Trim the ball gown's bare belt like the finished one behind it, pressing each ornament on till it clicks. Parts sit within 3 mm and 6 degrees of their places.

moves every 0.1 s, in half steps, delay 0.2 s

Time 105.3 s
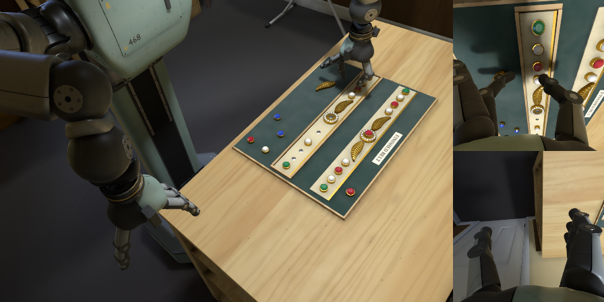C551 R448641318499600501569500572126t500425645i523574647m500574647r477574647e378549337 L569691460500600500559500420038t500527645i523399631m500471648r477400631e548589524

L446508524500546500500
L457514517500536500500
L472514512500524502500
L485508507500512502500
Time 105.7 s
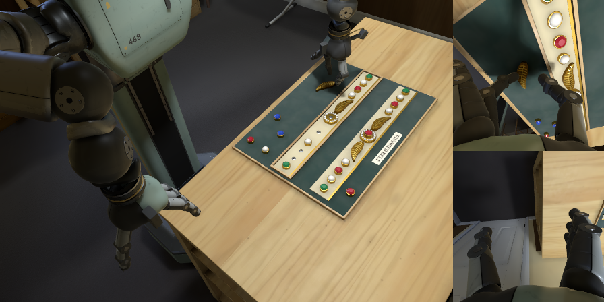C551 R448641318499600501569500572126t500425645i523574647m500574647r477574647e378550337 L556692466500600500525500403033t500526645i523399631m500476647r477400631e545591533

L492502502500506500500
L496500501
hold
hold
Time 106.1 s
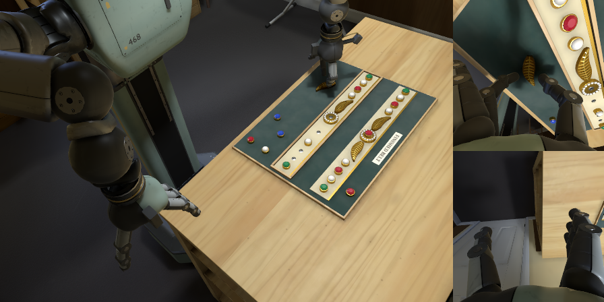C551 R448642318499600501569500572126t500425645i523574647m500574647r477574647e379550337 L552694467500600500513500401033t500526645i523399631m500476647r477400631e544592534

hold
L498514500500498500500
L498530498t500497500i500498498m500503500r500497498
L498532498t500494500m500506500
L498522500
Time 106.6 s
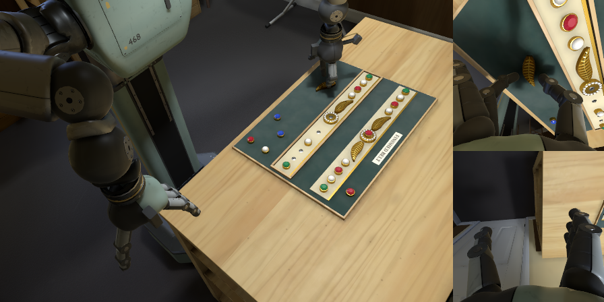C551 R448641318499600501569500572126t500425645i523574647m500574647r477574647e379550337 L552697467500600500514500401032t500526645i523399631m500476647r477400631e545593533

L498510502t500494500m500506500
Lt500494500m500506500
Lt500494500m500506500
Lt500494500m500506500
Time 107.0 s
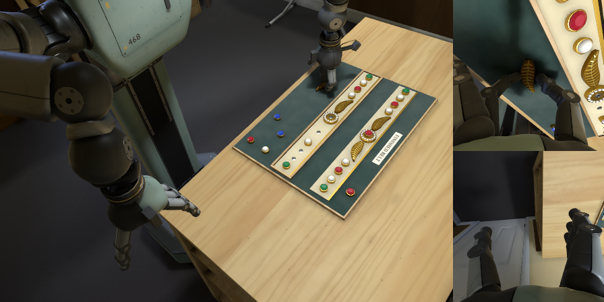C551 R448641318499600501569500572126t500425645i523574647m500574647r477574647e379550337 L552700467500600499514499401023t500521645i523400631m500481647r477398629e545593532

L497504505t500496499m500501499
Lt500497499i500499499m500504499r500502501
Lr500503503
Li500500499r500503503
